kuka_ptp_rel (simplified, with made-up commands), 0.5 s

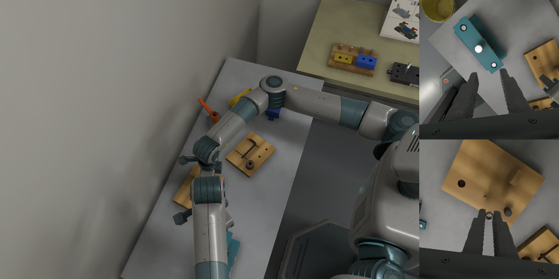R joints 85 10 -83 84 -96 95 -121, 629 29 89, 0 0 -100, 25 -97 0, 14. L joints 116 47 -88 110 -66 103 -53, 519 244 320, 0 0 -100, 87 -50 0, 40. Torso joints 690. Camera 345 535 1370, 24 -46 -86, -93 -37 -6

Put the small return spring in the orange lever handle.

R: PTP_REL {A1 1.49, A2 17.98, A3 3.84, A4 16.19, A5 4.72, A6 2.32, A7 -2.05}
R: GRIP(12.2)
L: PTP_REL {A1 -0.05, A2 0.13, A3 0.00, A4 -0.03, A5 -0.04, A6 0.00, A7 -0.15}
